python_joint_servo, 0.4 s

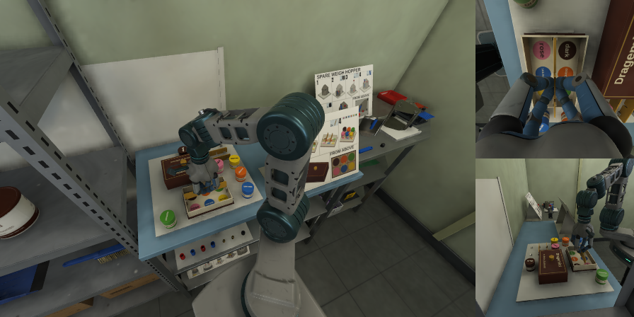R joints 41 -68 0 124 0 56 78, 459 28 79, 0 1 -100, 63 -78 0, 5, tips 0 -12 157, 12 0 157, 0 12 157, -12 0 156. Torso joints 575. Base. Camera 27 125 672, 62 -33 -71, -47 -88 0
arm.servo_j([0.712, -1.185, -0.007, 2.157, -0.003, 0.978, 1.366])
arm.gripper.move(0.005)
arm.move_thumb(0.000, -0.012, 0.157)
arm.move_index(0.012, 0.000, 0.157)
arm.move_middle(0.000, 0.012, 0.157)
arm.move_ring(-0.012, 0.000, 0.156)
torso.move(0.575)
base.move(0.000, 0.000, 0.000)

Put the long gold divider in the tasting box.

arm.servo_j([0.713, -1.185, 0.012, 2.177, -0.003, 0.938, 1.365])
arm.gripper.move(0.000)
arm.move_thumb(0.000, -0.002, 0.151)
arm.move_index(-0.003, 0.000, 0.148)
arm.move_middle(0.000, -0.003, 0.148)
arm.move_ring(0.003, 0.000, 0.148)
base.move(0.000, 0.000, 0.001)
